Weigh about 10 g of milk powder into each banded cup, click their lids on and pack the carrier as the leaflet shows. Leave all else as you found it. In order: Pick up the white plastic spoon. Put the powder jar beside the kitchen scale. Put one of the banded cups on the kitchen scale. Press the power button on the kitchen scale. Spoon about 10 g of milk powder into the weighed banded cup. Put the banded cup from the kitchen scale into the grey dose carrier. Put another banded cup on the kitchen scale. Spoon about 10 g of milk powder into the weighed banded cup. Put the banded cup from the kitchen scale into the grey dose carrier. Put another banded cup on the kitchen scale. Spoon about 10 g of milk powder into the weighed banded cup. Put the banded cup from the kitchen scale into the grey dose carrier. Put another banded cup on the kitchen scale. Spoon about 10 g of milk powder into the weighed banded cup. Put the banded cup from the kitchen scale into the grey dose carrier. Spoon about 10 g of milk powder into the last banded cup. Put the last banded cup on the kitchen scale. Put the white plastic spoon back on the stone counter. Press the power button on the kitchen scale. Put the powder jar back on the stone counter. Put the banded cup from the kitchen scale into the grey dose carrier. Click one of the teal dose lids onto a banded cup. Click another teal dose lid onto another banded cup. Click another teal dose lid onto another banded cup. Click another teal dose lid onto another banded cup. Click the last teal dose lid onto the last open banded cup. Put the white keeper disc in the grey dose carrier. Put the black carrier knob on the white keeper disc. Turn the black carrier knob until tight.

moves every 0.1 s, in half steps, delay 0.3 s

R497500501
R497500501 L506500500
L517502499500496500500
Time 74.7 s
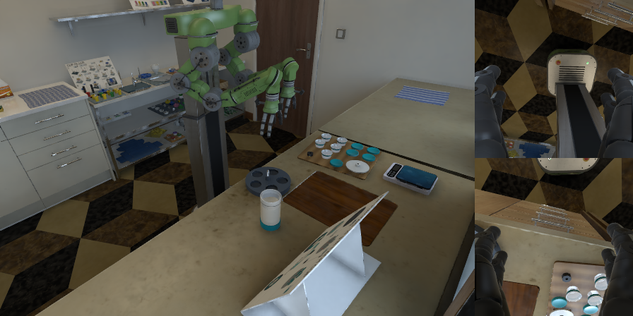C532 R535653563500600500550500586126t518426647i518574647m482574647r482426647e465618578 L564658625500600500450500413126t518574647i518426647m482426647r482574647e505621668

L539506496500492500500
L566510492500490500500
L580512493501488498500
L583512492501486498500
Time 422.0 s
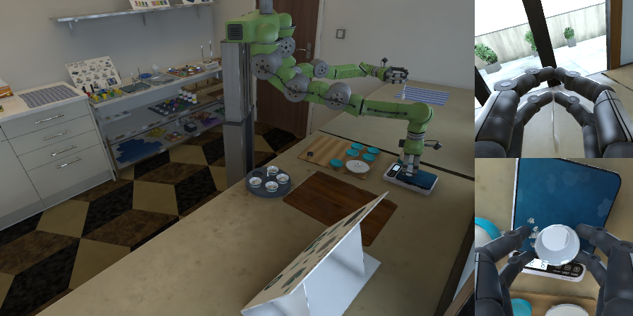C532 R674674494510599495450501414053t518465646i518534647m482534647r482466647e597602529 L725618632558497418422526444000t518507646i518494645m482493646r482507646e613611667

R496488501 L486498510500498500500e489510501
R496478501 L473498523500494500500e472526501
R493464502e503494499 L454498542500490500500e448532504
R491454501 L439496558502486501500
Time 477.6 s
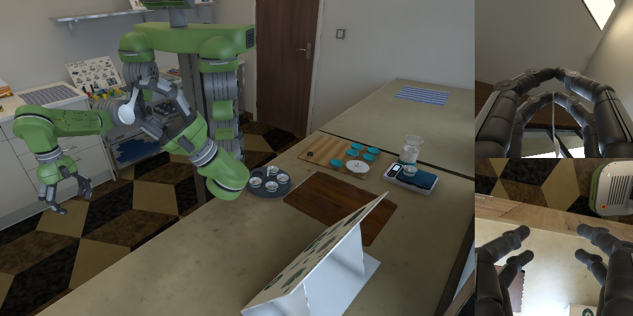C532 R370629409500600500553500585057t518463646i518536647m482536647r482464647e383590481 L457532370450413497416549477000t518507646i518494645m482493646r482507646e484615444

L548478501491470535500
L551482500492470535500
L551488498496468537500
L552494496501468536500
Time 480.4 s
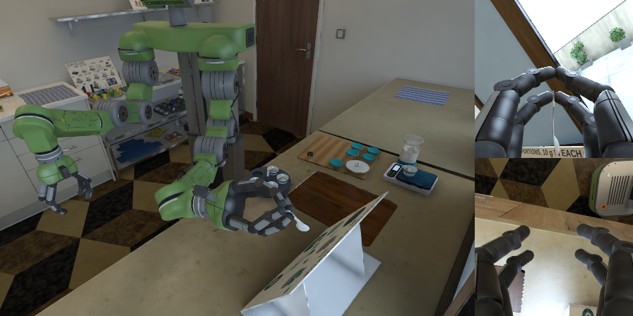C532 R370629409500600500553500585057t518463646i518536647m482536647r482464647e383590481 L513586340587480454476563426000t518507646i518494645m482493646r482507646e472611444

L468584483544512515500
L463584484542514514500
L458586486542518514500e491502495
L454584487540520513500e491510495
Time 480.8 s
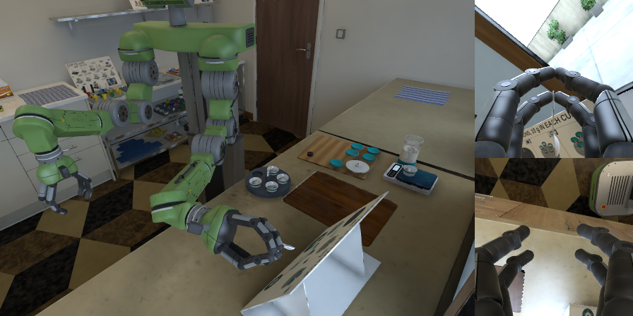C532 R370629409500600500553500585057t518463646i518536647m482536647r482464647e383590481 L508606335584505446464580452000t518507646i518494645m482493646r482507646e470610445

L449584489539522511500e491508495
L446584491539524511500e491502495
L441584493539528511500
L439582494537530510500
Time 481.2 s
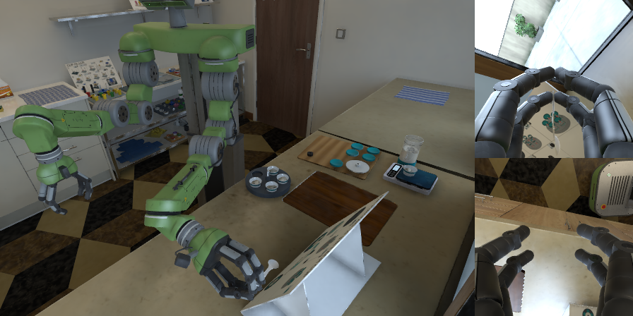C532 R370629409500600500553500585057t518463646i518536647m482536647r482464647e383591481 L497626331575529440453587484000t518507646i518494645m482493646r482507646e468611444

L435578497532530511500
L432578501530532510500
L430578502530534510500
L427576503528536509500
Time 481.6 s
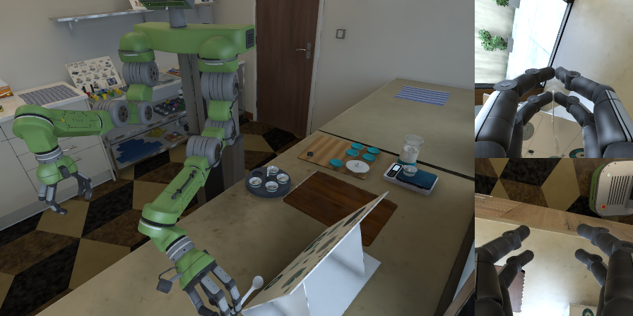C532 R370629409500600500553500585057t518463646i518536647m482536647r482464647e384591481 L484645329559551437447583518000t518507646i518494645m482493646r482507646e467611443

L429572504526536511500
L433570505524532510500
L448554504518526508500
L465536503513518504500
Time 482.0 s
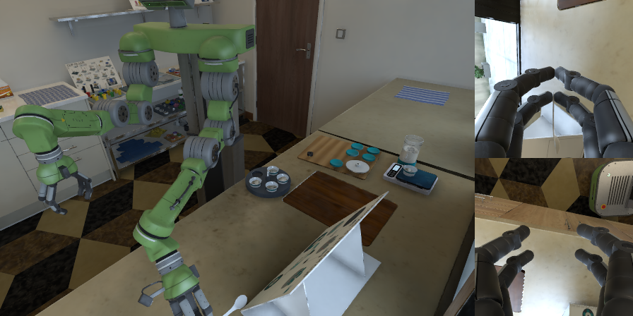C532 R370629409500600500553500585057t518463646i518536647m482536647r482464647e384591481 L467663329539568438451572548000t518507646i518494645m482493646r482507646e465611442

L484514503
L494502504501504503500
hold
hold
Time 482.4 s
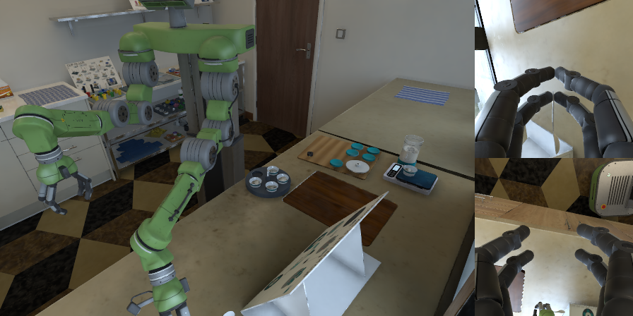C532 R370629409500600500553500585057t518463646i518536647m482536647r482464647e384591481 L459672329529575441456565562000t518507646i518494645m482493646r482507646e463610440

hold
hold
L501498503
L502498501
hold
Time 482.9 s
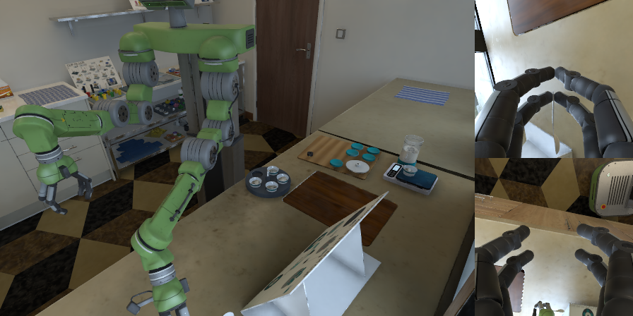C532 R370629409500600500553500585057t518463646i518536647m482536647r482464647e384591481 L459672329527576440456565562000t518507646i518494645m482493646r482507646e464610440

hold
hold
L499506504
Re499498496 L499518504e497516495
L499524504
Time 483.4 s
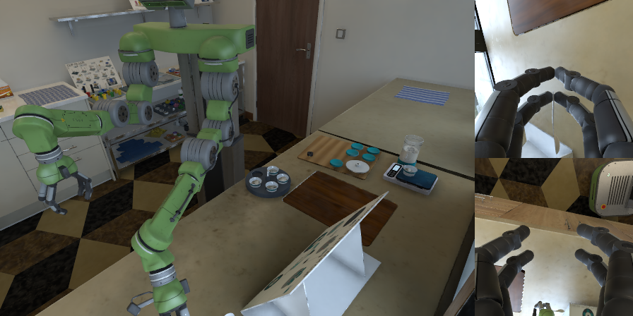C532 R370629409500600500553500585057t518463646i518536647m482536647r482464647e384591481 L459672329527576440456565562000t518507646i518494645m482493646r482507646e464610440

L501528504
L499522502
L501522504r500496498
Lt500501500i500499500m500501499r500499499
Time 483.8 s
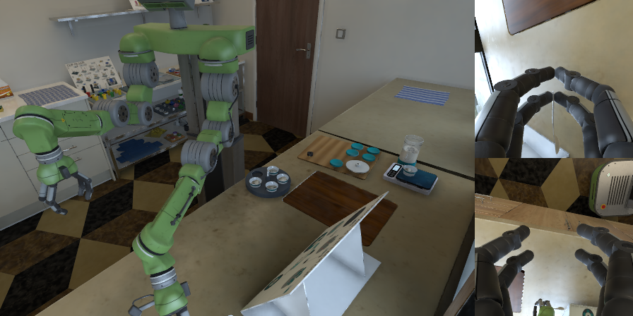C532 R370629409500600500553500585057t518463646i518536647m482536647r482464647e384590481 L459677329527576441456565562000t518507646i518494645m482493646r482507646e464613439

Lt500507500i500493501m500494500r500506500
L499498504t500510500i500489501m500490500r500510500
Li500490501m500490501r500510501
hold
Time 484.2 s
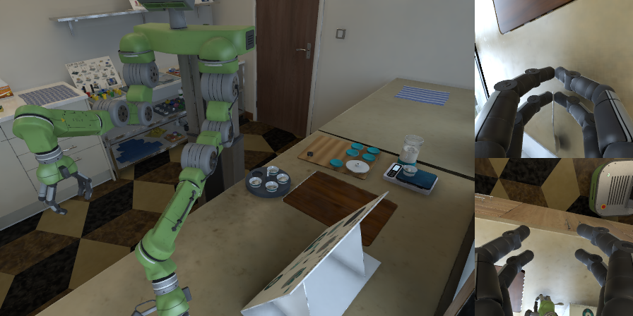C532 R370629409500600500553500585057t518463646i518536647m482536647r482464647e384590481 L459680329527576440456565562000t518508646i518493646m482492646r482508646e464615439

Lr500503500
Lm500499500
L500494506
L496486513
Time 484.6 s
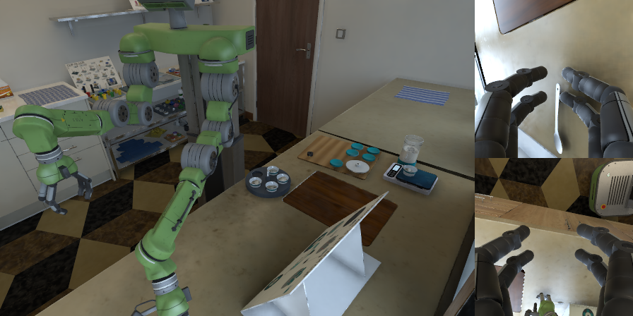C532 R370629409500600500553500585057t518463646i518536647m482536647r482464647e384590481 L459681329527576440456565562019t518517646i518483647m482482647r482518647e463615439

L491474520
L491456522
L491444522
L492444518
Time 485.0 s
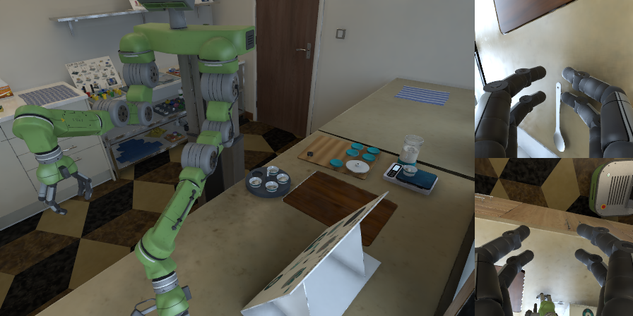C532 R370629409500600500553500585057t518463646i518536647m482536647r482464647e384590481 L458679330527576440456565562019t518517646i518482647m482482647r482518646e464614441

L496456511
L498474506
hold
hold
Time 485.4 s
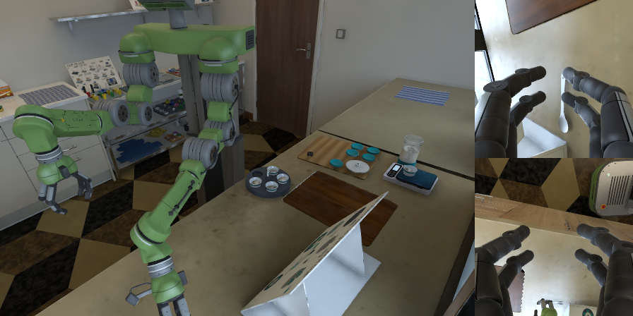C532 R370629409500600500553500585057t518463646i518536647m482536647r482464647e384590481 L457668334527575440456565562019t518517646i518482647m482482647r482518646e464611445

hold
Lt500500501
Lt500497503i500501502m500502502r500498502
Lt500474500i500501506m500504506r500496505
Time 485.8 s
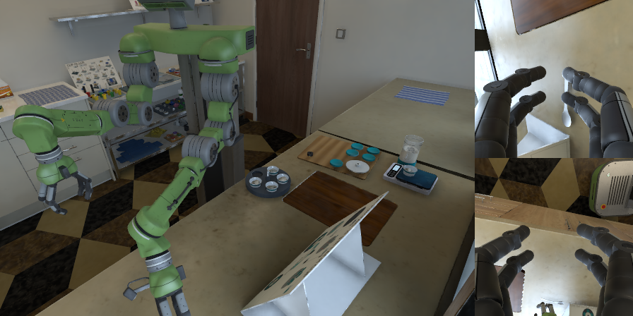C532 R370629409500600500553500585057t518463646i518536647m482536647r482464647e384590481 L457667334527576440456565562019t518517646i518482647m482482647r482518646e464611445

Lt500454491i500507507m500507508r500493508
Lt500450483i500509506m500504507r500496507
Lt500467485m500507502r500493503
Lt500479487i500515499m500505500
Lt500482487i500510500m500505499r500495500
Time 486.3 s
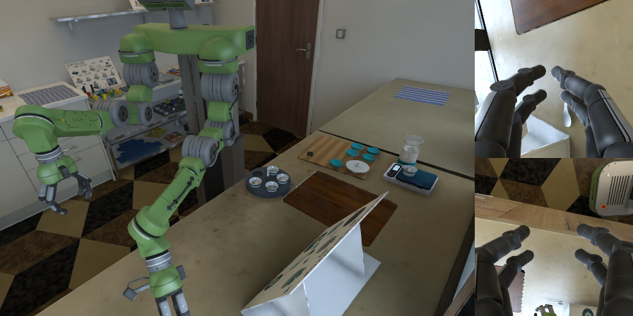C532 R370629409500600500553500585057t518463646i518536647m482536647r482464647e384590481 L457666334527576440456565562000t518488647i518479655m482484654r482516654e464611445

Lt498490492i500518496m500505497r500495497
Lt492501497i500523484m500506485r500493486
Lt485514501i500522465m500503467r500494467
Lt485517500i500517456m500499459r500503458
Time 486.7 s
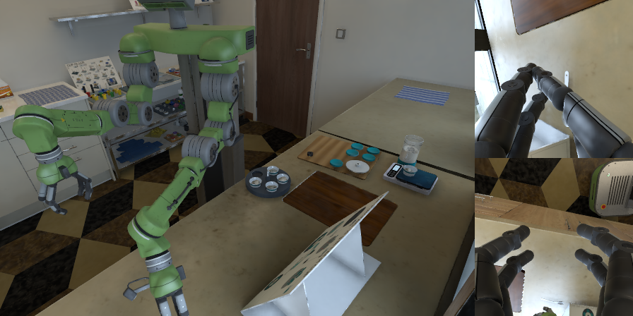C532 R370629409500600500553500585057t518463646i518536647m482536647r482464647e384590481 L457666334527576440456565562000t518478644i518468658m482490655r482510655e464611445

Lt491517501i500510465m500496469r500506466
Lt495511500i500498483m500496482
Lt498506501i500496496
Lt499502501i500499496m500498497r500502498
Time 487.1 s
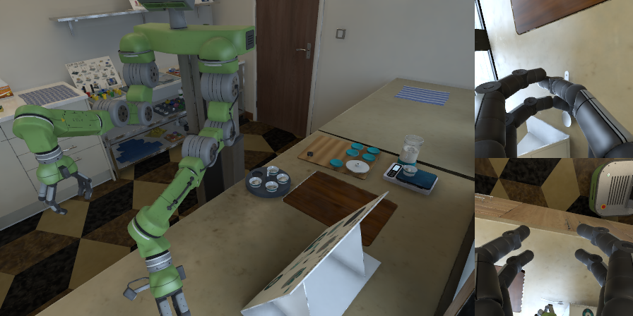C532 R370629409500600500553500585057t518463646i518536647m482536647r482464647e384590481 L457666334527576440456565562000t503493645i518491622m482493620r482507621e464611445

L501496504500498500500t499502502i500500496m500499498r500501499
L503494505498488506500t500499500
L506492508495476515500
L512488515492460525500i500501499
